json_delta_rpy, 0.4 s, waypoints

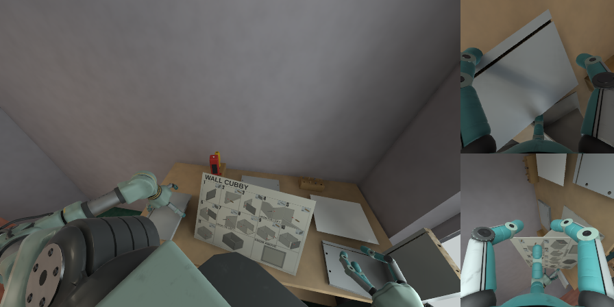R 434 -126 1003, 68 61 -39, -68 34 -65, 50, tips 0 -33 146, 29 16 147, -28 16 146. L 235 536 880, 30 15 -94, 83 45 33, 142, tips 0 73 146, 79 -45 140, -81 -42 140. Base. Head 39 39. Camera 89 55 1510, 61 49 -63, 63 -78 0

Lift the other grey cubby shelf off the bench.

{"right": {"position": {"x": 8.3, "y": 21.4, "z": 70.8}, "rotation": {"roll": -14.9, "pitch": -7.6, "yaw": 20.7}, "thumb": {"thumb_x": 0.0, "thumb_y": -0.7, "thumb_z": 0.3}, "index": {"index_x": 0.0, "index_y": -0.1, "index_z": 0.1}, "middle": {"middle_x": 0.3, "middle_y": -0.4, "middle_z": -0.7}}, "left": {"position": {"x": -5.1, "y": -6.0, "z": 0.7}, "rotation": {"roll": -0.1, "pitch": 0.3, "yaw": -2.9}, "grip": 0.98, "index": {"index_x": -64.4, "index_y": 13.4, "index_z": 5.0}, "middle": {"middle_x": 69.9, "middle_y": 2.9, "middle_z": 3.0}}, "base": {"forward": 0.0, "left": 0.1, "turn_left": 0.0}}
